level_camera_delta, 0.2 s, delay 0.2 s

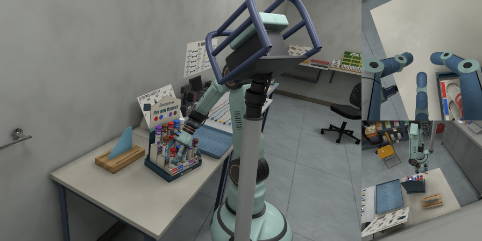R 32 689 1051, -40 81 -42, -20 37 91, 31, tips 0 -23 147, 20 12 147, -20 12 147. Base. Camera 853, 4 41 91, 99 -11 0

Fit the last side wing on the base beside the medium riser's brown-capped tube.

R397516502537466470499i500499500m500500500
